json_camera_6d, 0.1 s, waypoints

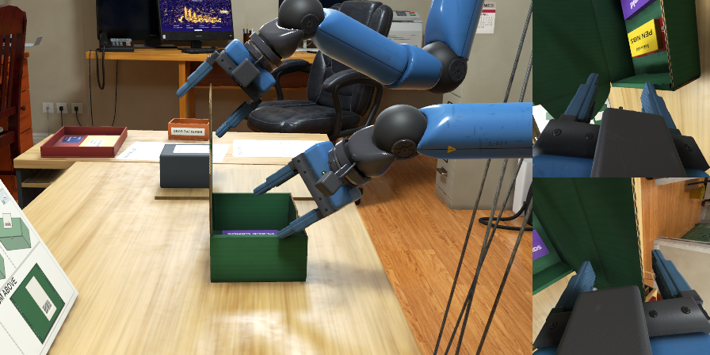R -106 -112 1132, -73 67 13, -68 -69 -24, 82. L 14 48 1009, -75 48 46, 48 87 -13, 62. Base. Camera 421, 2 -97 -26
{"right": {"position": [-0.106, -0.112, 1.132], "rotation": [0.073, 0.263, -0.962, -0.681, -0.692, -0.241], "gripper": 0.082}, "left": {"position": [0.014, 0.048, 1.009], "rotation": [0.459, -0.125, 0.880, 0.483, 0.866, -0.128], "gripper": 0.062}, "base": [0.000, 0.000, 0.000]}

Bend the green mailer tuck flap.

{"right": {"position": [-0.108, -0.108, 1.133], "rotation": [0.070, 0.259, -0.963, -0.681, -0.693, -0.236], "gripper": 0.082}, "left": {"position": [0.017, 0.056, 1.011], "rotation": [0.463, -0.129, 0.877, 0.496, 0.858, -0.136], "gripper": 0.064}, "base": [0.000, 0.000, 0.000]}
